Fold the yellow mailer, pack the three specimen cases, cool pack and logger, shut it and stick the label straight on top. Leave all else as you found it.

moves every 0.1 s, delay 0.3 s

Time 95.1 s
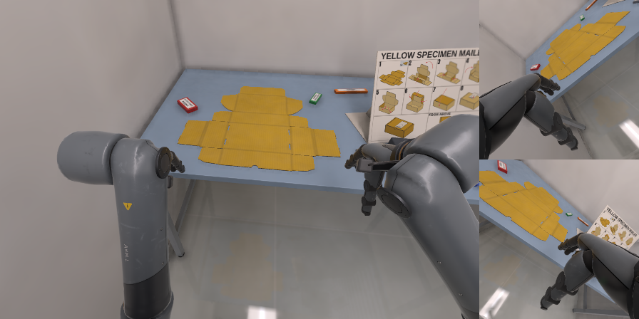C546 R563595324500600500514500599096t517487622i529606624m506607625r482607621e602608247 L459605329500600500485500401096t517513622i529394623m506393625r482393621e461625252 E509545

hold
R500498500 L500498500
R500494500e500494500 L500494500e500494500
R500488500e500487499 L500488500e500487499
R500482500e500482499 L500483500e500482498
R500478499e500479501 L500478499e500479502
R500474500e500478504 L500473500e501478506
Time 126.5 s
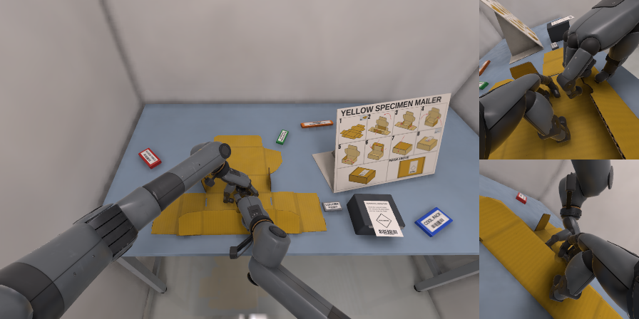C550 R503670335490594532474466590022t516521605i527575609m506544575r487541567e575623233 L500679349501595468402496482026t518483608i527424609m506456575r487460567e439603290 E500550

Rt502496504
R503515504t502494505
Rt502493506 Li500499501
Rt502492506 Lt500499500
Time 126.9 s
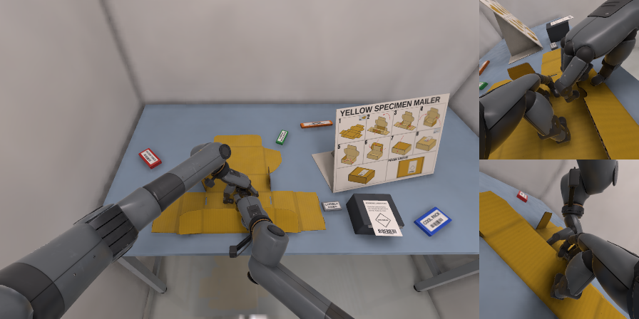C550 R503672335491594532473467590020t516523604i527575609m506544575r487541567e575623234 L500679349502595468402496482027t518483608i527424609m506456575r487460567e439603290 E500550

Rt503491506
R503514504t503490507 Lt500499499i500500501
R502503503499501500500t503489507
R502493501498502500500t503488506
R502490498495503499500
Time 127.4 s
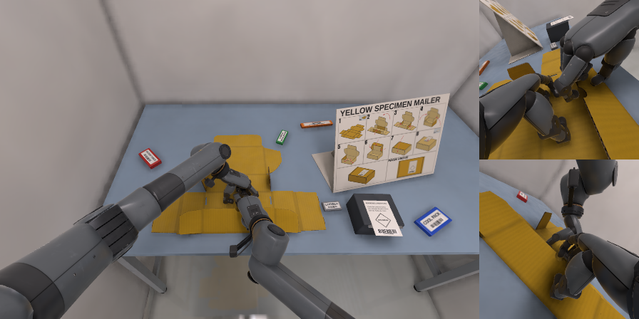C550 R503671335491595531473468591022t517521606i527575609m506544575r487541567e575623235 L500679349502595468402496482026t518483607i527425609m506456575r487460567e439603290 E500550

R502492491492503497500t500495502 Lt499500501
R501493485491503497500t499501499
R501495481491503498500t498506497 L498505500i500499502
R502498480493503498500t498507496
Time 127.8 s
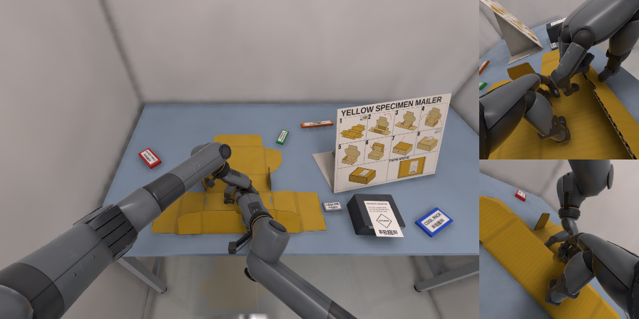C550 R504666332493597524475475594032t520511612i527575609m506544574r487541567e576623234 L501679348502595468402496483025t518482607i527425608m506456575r487460567e439603289 E500550

R504500479496503499500e503499487 L498505500
R513503483498504499500e509496484
R523506487499504500500m500500502e514494483
R528507490499503500500
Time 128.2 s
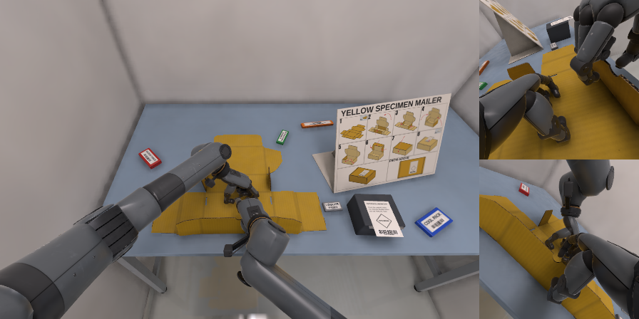C550 R504664323496599515479484596026t517517608i527575609m506544574r487541567e576623230 L501679348502595468402496483025t518482608i527425609m506456575r487460567e439603289 E500550

R526504491499503500500 Lt499501500
R516502495 Li500498502
Rm500500499
L497505500
